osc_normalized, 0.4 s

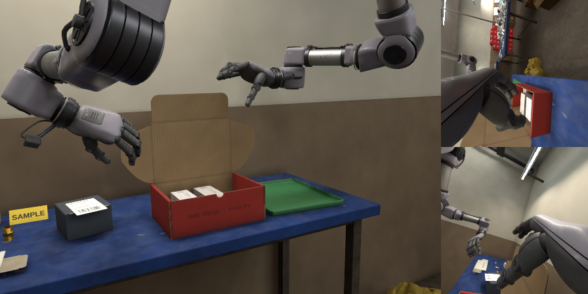R 373 -163 371, 5 82 -58, 39 52 77, 94, tips 15 -8 124, 25 101 126, 5 101 126, -16 101 121, -39 99 105. L 368 212 222, 39 -54 -75, 76 64 -6, 45, tips 15 -17 124, 23 -77 126, 5 -77 125, -14 -77 122, -34 -78 110. Base. Camera -353 544 367, 74 -65 -16, -66 -75 -3

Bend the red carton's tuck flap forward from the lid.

[0.000, 0.000, 0.000, 0.000, 0.000, 0.000, -0.94, 0.000, 0.000, 0.000, 0.000, 0.000, 0.000, 0.000, 0.000, 0.000, 0.000, 0.000, 0.000, 0.000, 0.000, 0.000, 0.000, 0.000, 0.000, 0.000, 0.000, 0.000, 0.06, 0.000, 0.000, 0.000, 0.000, 0.000, 0.000, 0.000, 0.000, 0.000, 0.000, 0.000, 0.000, 0.000, 0.000, 0.000, 0.272, 0.243, -0.302]
